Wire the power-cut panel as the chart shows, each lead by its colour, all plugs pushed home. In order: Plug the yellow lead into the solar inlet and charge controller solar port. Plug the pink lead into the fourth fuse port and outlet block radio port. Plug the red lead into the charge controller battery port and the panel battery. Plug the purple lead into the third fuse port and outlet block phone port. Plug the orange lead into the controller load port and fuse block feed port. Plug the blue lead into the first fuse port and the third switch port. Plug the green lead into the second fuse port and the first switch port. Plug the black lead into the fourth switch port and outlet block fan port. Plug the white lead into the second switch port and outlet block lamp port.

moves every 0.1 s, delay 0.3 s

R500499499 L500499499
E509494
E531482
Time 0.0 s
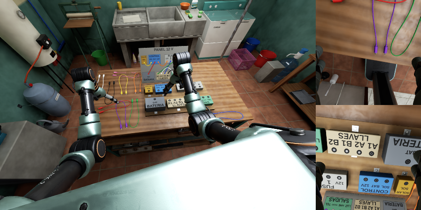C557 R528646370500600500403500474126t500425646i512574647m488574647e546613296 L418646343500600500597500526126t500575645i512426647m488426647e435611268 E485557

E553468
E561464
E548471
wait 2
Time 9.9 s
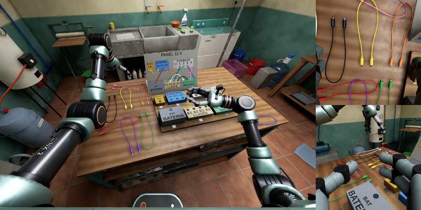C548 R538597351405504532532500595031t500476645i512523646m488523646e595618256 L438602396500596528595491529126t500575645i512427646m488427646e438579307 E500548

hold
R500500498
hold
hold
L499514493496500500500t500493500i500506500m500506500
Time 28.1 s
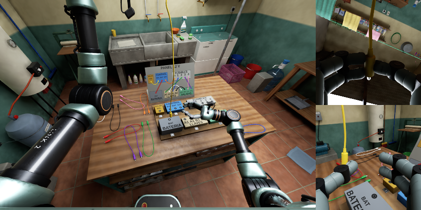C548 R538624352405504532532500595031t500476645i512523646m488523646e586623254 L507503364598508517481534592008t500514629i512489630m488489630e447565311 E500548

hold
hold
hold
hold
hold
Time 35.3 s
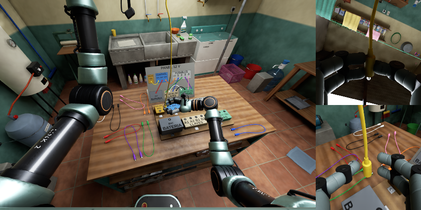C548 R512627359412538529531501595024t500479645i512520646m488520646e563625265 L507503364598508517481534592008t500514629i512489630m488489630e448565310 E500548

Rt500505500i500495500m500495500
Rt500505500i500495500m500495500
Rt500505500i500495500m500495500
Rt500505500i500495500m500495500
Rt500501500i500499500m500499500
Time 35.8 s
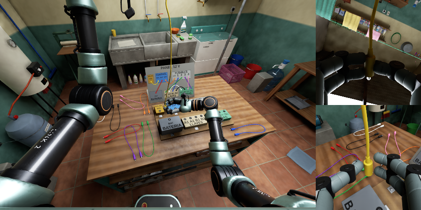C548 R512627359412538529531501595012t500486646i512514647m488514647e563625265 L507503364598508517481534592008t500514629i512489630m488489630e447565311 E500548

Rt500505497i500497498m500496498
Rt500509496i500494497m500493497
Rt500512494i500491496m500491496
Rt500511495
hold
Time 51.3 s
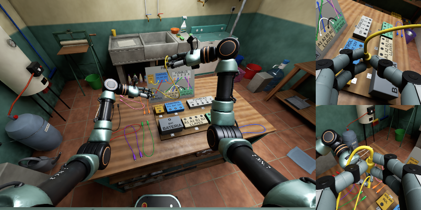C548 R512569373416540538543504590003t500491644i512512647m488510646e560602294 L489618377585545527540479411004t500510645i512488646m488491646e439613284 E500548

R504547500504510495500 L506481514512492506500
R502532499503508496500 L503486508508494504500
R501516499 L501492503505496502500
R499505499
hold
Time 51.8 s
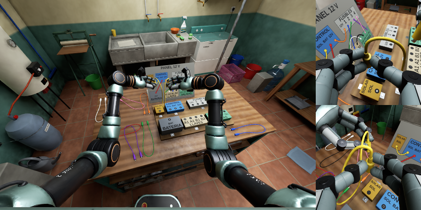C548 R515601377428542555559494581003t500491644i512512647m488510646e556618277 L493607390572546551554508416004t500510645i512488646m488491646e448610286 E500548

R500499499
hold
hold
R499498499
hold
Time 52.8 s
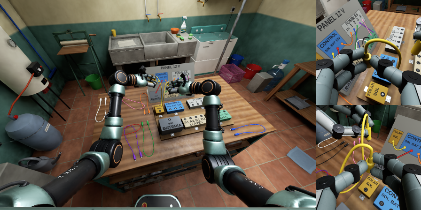C548 R515605377431543558561492578003t500491644i512512647m488510646e555620274 L494606391570545556557512419004t500510645i512488646m488491646e450611285 E500548

B498488508
B496475518
B494461528
B493450535
B492442539
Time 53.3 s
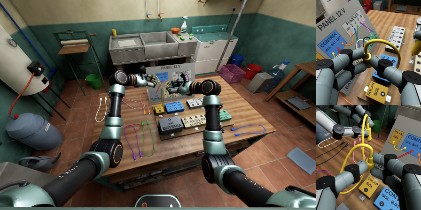C548 R516605377431544558561492578003t500491644i512512647m488510646e558620274 L494606391570545556557512419004t500510645i512488646m488491646e453611284 E500548

B492438542
B493441542
B493443541
L497500500 B494452534
B495463526
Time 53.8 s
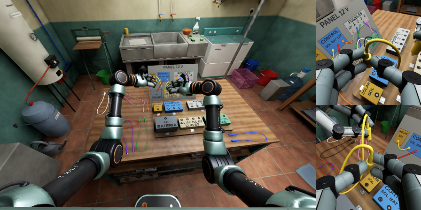C548 R515605377431543558562492578003t500491644i512512647m488510646e554620275 L494605391570545556557512419004t500510645i512488646m488491646e449611286 E500548

B497477517
B499490507
hold
hold
hold
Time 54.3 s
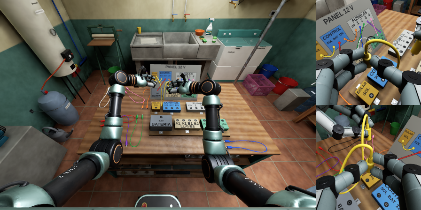C548 R515605377431543558561492578003t500491644i512512647m488510646e553620274 L493606392570545556557512419004t500510645i512488646m488491646e448611286 E500548

hold
hold
hold
hold
hold
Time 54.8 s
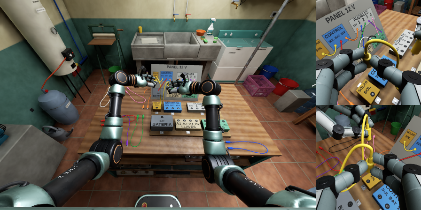C548 R515605377431543558561492578003t500491644i512512647m488510646e555620274 L494606391570545556557512419004t500510645i512488646m488491646e450611285 E500548

hold
hold
hold
hold
hold
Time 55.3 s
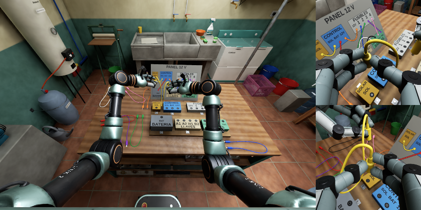C548 R515605377431543558561492578003t500491644i512512647m488510646e555620274 L494606391570545556557512419004t500510645i512488646m488491646e450611285 E500548

hold
hold
hold
hold
hold
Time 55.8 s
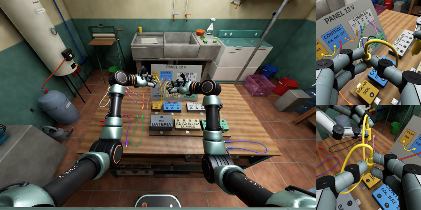C548 R515605377431543558561492578003t500491644i512512647m488510646e555620274 L494606391570545556557512419004t500510645i512488646m488491646e450611285 E500548

R500507499 L501512500
R499517500 L503527502500501500500
R499526500 L503540503500501499500
R499529500501499500500 L503547504
R500533498 L502553502
R501532498 L502552500
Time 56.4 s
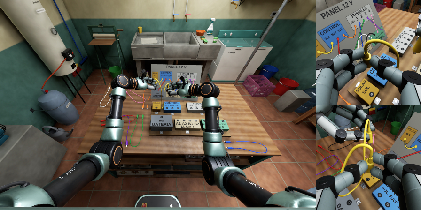C548 R515610378431543558561492579003t500491644i512512647m488510646e555621273 L495613392570545555556512418004t500510645i512488646m488491646e450612284 E500548

R501533497500501500500 L500553498
R501531496 L499550498
R501524496 L498539497
R501517497 L498527497500499501500
R500507498 L499512498
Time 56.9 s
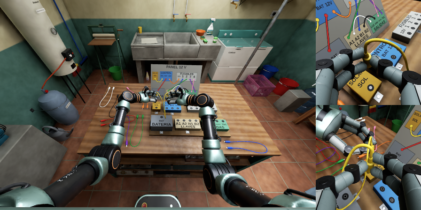C548 R515628377431543558561492579003t500491644i512512647m488510646e555624267 L495642393571544555556512418003t500510645i512488646m488491646e449614281 E500548

R500502498
L500499498
hold
hold
L500504499499500502500
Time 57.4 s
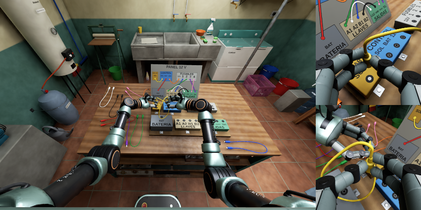C548 R516634376431543558561492578003t500491644i512512647m488510646e556625264 L495652393570545556557512419003t500510645i512488646m488491646e448615281 E500548

L499509499498500504500
L499514498497500505500
L500517498497500505500
L500515499498500503500
L499511499
L499505498
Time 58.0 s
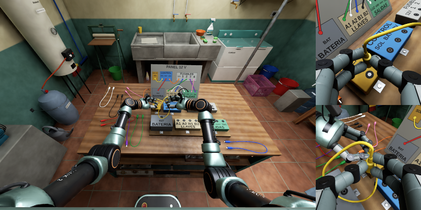C548 R516634376431543558561492578003t500491644i512512647m488510646e556625264 L495656393568550554556512418003t500510645i512488646m488491646e448614282 E500548

hold
hold
L500499499
L500502499500501501500
L500504499
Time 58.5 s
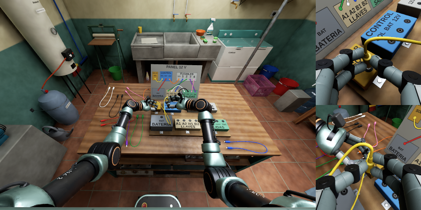C548 R516634376431543558561492578003t500491644i512512647m488510646e556625264 L495661393566552553556512418003t500510645i512488646m488491646e448613284 E500548

L499504499
L499504499
L500505498
L500507497
L500508497
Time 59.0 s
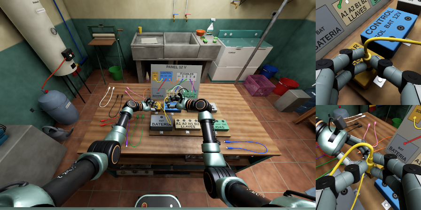C548 R516634376431543558561492578003t500491644i512512647m488510646e556625264 L495663393566553553555513418003t500510644i512488646m488491646e448611285 E500548

L500510497
L500511497
L500512497
L500513496
L500510497
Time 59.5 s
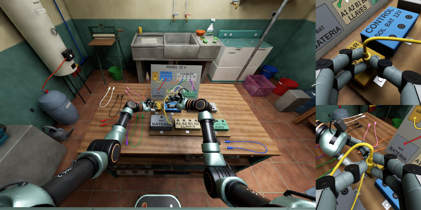C548 R516634377431543559561491578003t500491644i512512647m488510646e556625265 L495665394567552554555514418003t500509644i512487646m488490646e448610287 E500548

L499510496
hold
hold
R500503501 L500504497i500515494
R500506501 L500500498500500500500t500491495i500510496m500508496
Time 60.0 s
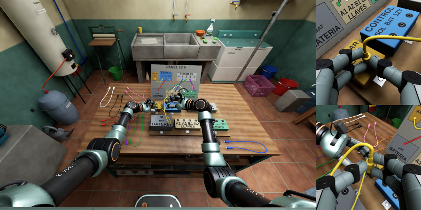C548 R516634377431543559561491578003t500491644i512512647m488510646e556625265 L495666394567552554555514418003t500509644i512487646m488490646e448610288 E500548

R501508500 L500499498t500503499i500500499m500498499
R501509499 L500499498t500511501i500493500m500490500
R501510499 L500499498t500512501i500492500m500489501
R501510500 L498497497t500511502i500492500m500489501
R502510501500501500500 L490488493t500505501m500495501
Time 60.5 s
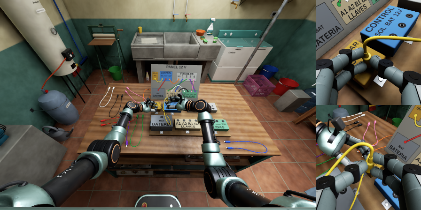C548 R516638377431543558561492579003t500491644i512512647m488510646e556626264 L495665393567552554555514418008t500512644i512486646m488489645e448611286 E500548

R502510502 L481478488500501499500t500501500i500499500m500499500
R501509502 L478466483t500499500
R500508502 L479456481
R501509504 L477453483500499500500
R502508505 L473456488500496500500t500503500i500497500m500497500
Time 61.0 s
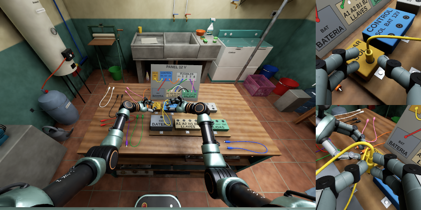C548 R517643378431543559562492578003t500491644i512512647m488510646e556626263 L489660390567552553555513418026t500522645i512479646m488479647e446615281 E500548

R502508507 L462467488499492500500t500504500m500496500
R501507507500501500500 L451481485498490499500
R500506508 L444488480498489499500
R500505507 L446490476498489499500i500499500
R501505508 L449489469499489499500
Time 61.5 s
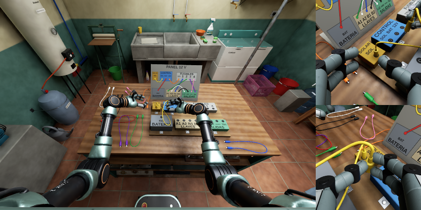C548 R517648381432543559562492578003t500491644i512512647m488510646e557624266 L473639382562552558562513422030t500524645i512477646m488477646e438622271 E500548

R502504509 L455487464499490499500
R502502510 L464485457498492499500
R501501509 L475483452497495499500
R501501510500501499500 L488483446496499498500
R501500510 L500483445495501497500
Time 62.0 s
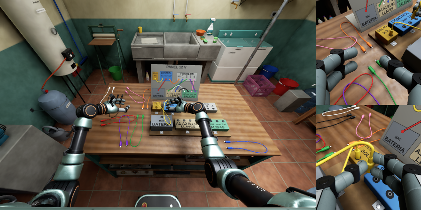C548 R518651386432543559562492578003t500491644i512512647m488510646e558622271 L446633367551554568576509436032t500525645i512476646m488476646e414625254 E500548

R501500508 L507487453495502497500
R502499506 L509491467496503498500
R502500503 L507495482
hold
hold
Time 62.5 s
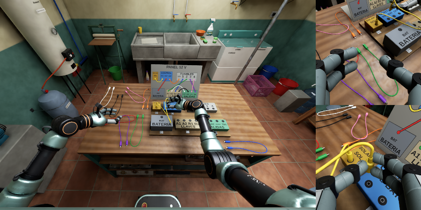C548 R519652392433543560563491577003t500491644i512512647m488510646e558618278 L443625341552557563577501436032t500525645i512476646m488476646e385611232 E500548

hold
hold
hold
hold
L501499500
hold
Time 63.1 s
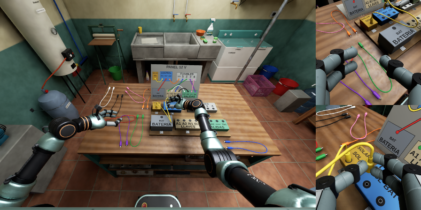C548 R519652393433543560563491577003t500491644i512512647m488510646e558617278 L444625339553557562576500435032t500525645i512476646m488476646e383610231 E500548

hold
hold
R500503498499499498500
R500509497497499496500
R500515497496499495500
R501518497497499495500
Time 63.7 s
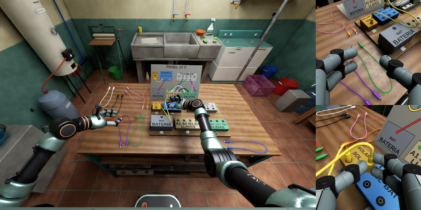C548 R519652393433544560563491577003t500491644i512512647m488510646e558617278 L444625339553557562576500435032t500525645i512476646m488476646e384611231 E500548

R501515498498500496500
R501510498499500498500
L501499498
hold
R501499499
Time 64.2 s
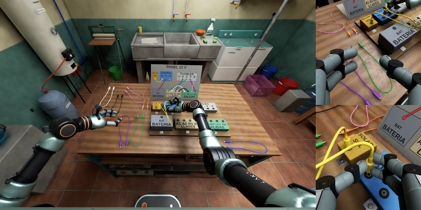C548 R519660392436552556561491578003t500491644i512512647m488510646e557616280 L444625339553558562576500435032t500525645i512476646m488476646e384611231 E500548

hold
hold
R501501499
R501503499
R501504499
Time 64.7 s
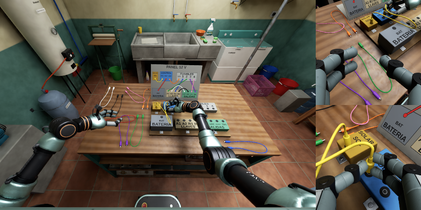C548 R519662392436552556561490579003t500491644i512512647m488510646e557616280 L444625339553558562576500435032t500525645i512476646m488476646e384611231 E500548

R500505499
R500505499
R500506498
R501508498
R501509497
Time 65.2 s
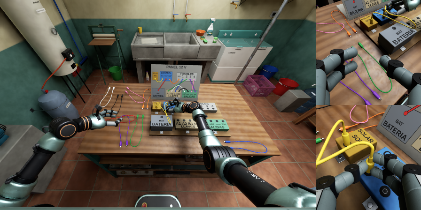C548 R519663392436552556561490579003t500491644i512512647m488510646e557615281 L444625339553557562576500435032t500525645i512476646m488476646e384611231 E500548

R500511497
R500512497
R500514497498500499500
R500512497
hold
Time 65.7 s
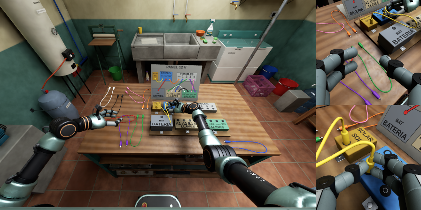C548 R519665393436551557561490578002t500492643i512513647m488510646e557615283 L444625339553557562576500435032t500525645i512476646m488476646e384611232 E500548

R501511497
hold
hold
R501505498499500500500t500513494i500485494m500488495 L495502508500499502500t500508500i500492500m500492500
R501500499t500504498i500493497m500496498 L489505516501498505500t500514500i500486500m500486500
R500499499500500500500t500492501i500503499m500505500 L484507522501497507500
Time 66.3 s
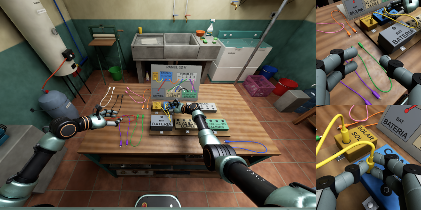C548 R519666393436551557561489578002t500492643i512513647m488510646e557614284 L444625340553557562576500435032t500525645i512476646m488476646e385611232 E500548

Rt500487502i500507500m500510501 L481509525501495509500
R500500499500500500500t500487502i500508499m500512501 L480510526501495510500
R502498497i500507500m500508501 L480511527500495511500
R510490493t500497500i500503500m500503500 L481512527498495511500
R519481487500500501500 L483513528497496512500
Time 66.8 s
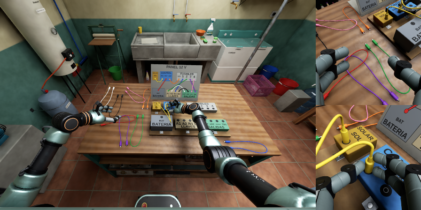C548 R519666392436551557561489578019t500481645i512517647m488517647e557615281 L435630351541563566579511440059t500539645i512463646m488463646e391617238 E500548

R523467483t500501500 L488514529495497512500
R522456480 L493515531492497513500
R516450483501498501500 L503515530489499514500
R511448484501497503500t500496500i500503500m500504500 L513513529486503514500
R508451477501493509500 L525507525485506513500
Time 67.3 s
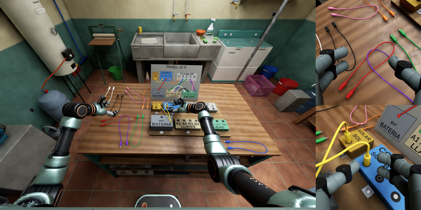C548 R526655387436551557562490578025t500478645i512521647m488520647e561620274 L426637365525573564579523443060t500539645i512462646m488462646e403622251 E500548

R509459467502488515500i500503500 L533500519484507512500
R511463459504485518500 L537494512485509511500
R512466456506485520500 L537488507487510510500
R514467456507485521500 L536485502488510509500
R515467459507487520500 L534483500489510508500
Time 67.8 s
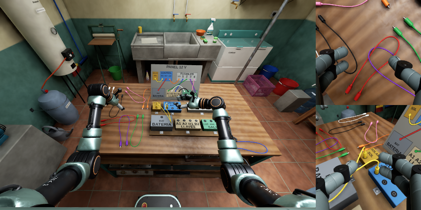C548 R531631373423539550553496585032t500475645i512523647m488524647e572623266 L437642378510591540568523430060t500539645i512462646m488462646e430618277 E500548

R513473469505490516500 L526486499492508506500
R509481479504493512500 L517489500495505504500
R505490490 L507495499497502502500
L501497499
R499498499
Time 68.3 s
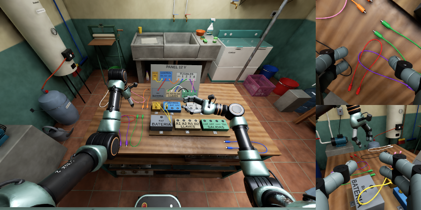C548 R537615353406508533533500594032t500475645i512524647m488524647e588622255 L453635379502598522552518416060t500539645i512462646m488462646e447606291 E500548

hold
hold
hold
R499500499
L499500499
hold
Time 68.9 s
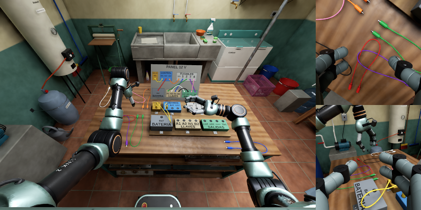C548 R538613352405504532532500595032t500475645i512524647m488524647e590622254 L454635379501598520551517415060t500539645i512462646m488462646e449604292 E500548

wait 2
Lt500502501i500498501m500498501
Lt500511503i500489503m500489503
Lt500521503i500478502m500481502
Lt500530500i500469500m500471500
Li500477498m500473497
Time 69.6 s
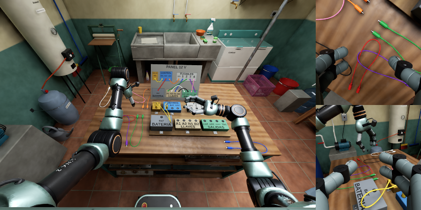C548 R538613352405504532532500595032t500475645i512524647m488524647e590622254 L454635379501598520551517415060t500539646i512462647m488462647e449604292 E500548

Li500483497m500481497
Lt500510497m500491498
Lt500506498
Lt500503499
B500501500
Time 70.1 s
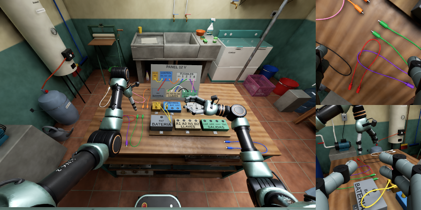C548 R538614352405504532532500595032t500475645i512524647m488524647e590622254 L454635379501598520551517415126t500571647i512429647m488428647e449604292 E500548

B500505500
B501513500
B502522500
R495498499500500500500 L495500499 B503530500
B504538500
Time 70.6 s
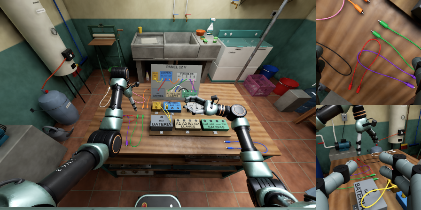C548 R538614352405504532532500595032t500475645i512524647m488524647e590622254 L454635379501598520551517415126t500575645i512426647m488426646e448604292 E500548

B505545500
B505551500
B505556500
B505562500
R497499498 B506564499
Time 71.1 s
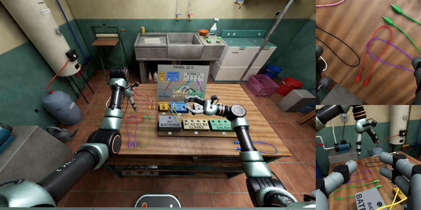C548 R538613352405504532532500595032t500475645i512524647m488524647e587622254 L454635379501598520551517415126t500575645i512426647m488426646e446604292 E500548

B506568500
B507571500
B507572500
B507571500
B506571500
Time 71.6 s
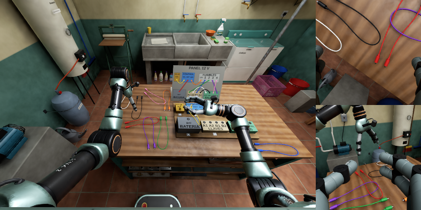C548 R538614352405503532532500595032t500475645i512524647m488524647e590622254 L454635379501598520551517415126t500575645i512426647m488426646e448604292 E500548

B506568499
B506566500
B506564500
B505558500
B505553500
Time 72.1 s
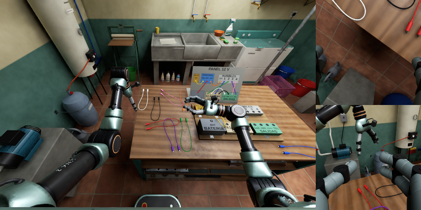C548 R538613352405504532532500595032t500475645i512524647m488524647e591622254 L455635379501598520551516415126t500575645i512426647m488426646e450604292 E500548

B505549500
B504541500
B503532500
B502525500
B502518500
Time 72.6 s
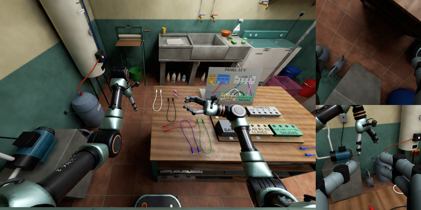C548 R538614352405504532532500595032t500475645i512524647m488524647e591622254 L455635379501598520551516415126t500575645i512426647m488426646e450604292 E500548

B501510500
hold
hold
hold
hold
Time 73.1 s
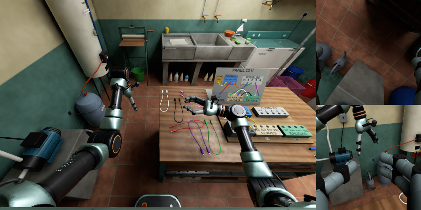C548 R539613352405504532532500595032t500475645i512524647m488524647e591622254 L455635379501598520551516415126t500575645i512426647m488426646e450604292 E500548

hold
hold
B500501498
B500504494
B500508487
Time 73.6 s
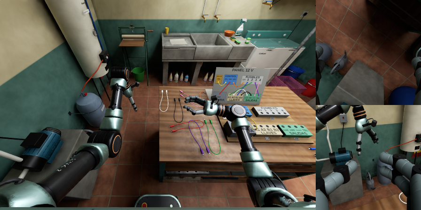C548 R538614352405504532532500595032t500475645i512524647m488524647e590622254 L454635379501598520551517415126t500575645i512426647m488426646e449604292 E500548

B500512480
B500516473
B501520467
B501523461
B501527455
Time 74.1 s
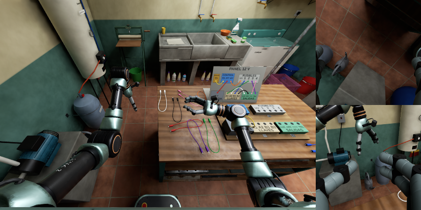C548 R538614352405503532532500595032t500475645i512524647m488524647e589622254 L454635379501598520551517415126t500575645i512426647m488426646e448604292 E500548

B501530449
B502533443
B502537437
B503540433
B503543428
